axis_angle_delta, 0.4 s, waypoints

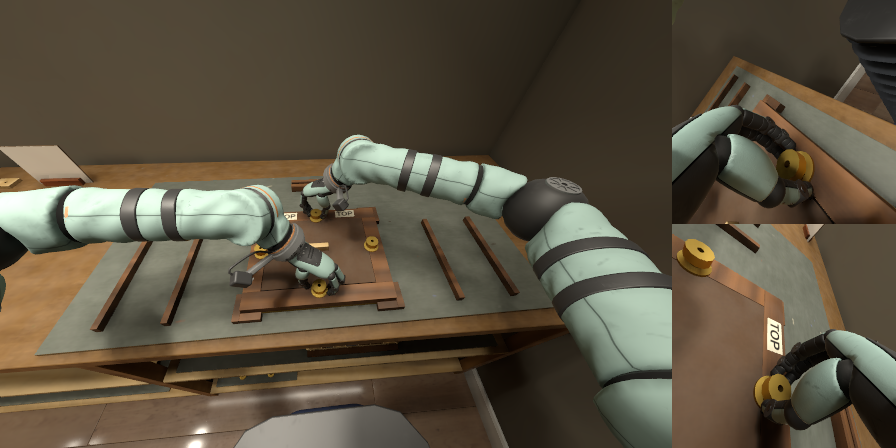R 582 -3 53, -1 -1 -100, 53 85 -1, 21, tips 11 23 104, 20 56 105, 5 57 105. L 385 -1 52, 0 2 -100, 20 98 2, 34, tips 13 -16 105, 21 -62 106, 5 -62 105. Base. Camera 184 -8 461, 66 -8 -75, -9 -100 2

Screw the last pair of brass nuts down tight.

right position: 0.1 0.0 0.1; rotation: 0.01 -0.01 -1.00 44.8; gripper: 0.6; thumb: 0.2 1.2 -0.3; index: -0.1 -0.6 -0.2; middle: 0.0 -0.8 -0.3
left position: -0.1 0.0 0.0; rotation: -0.01 0.00 1.00 49.9; thumb: 0.0 0.0 0.0; index: -0.1 0.0 0.0; middle: 0.0 0.0 0.0
base: 0.0 0.0 0.0
